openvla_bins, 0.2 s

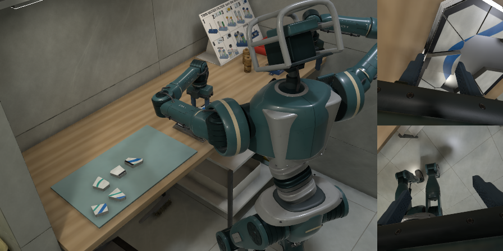R 460 -219 1550, 6 80 59, 93 -26 27, 110. L 54 -79 1783, 6 81 59, 85 27 -45, 56. Base. Camera 1033, -6 -80 -59

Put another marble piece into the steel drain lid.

128 128 128 128 128 128 255 128 133 132 128 128 128 112 128 128 128
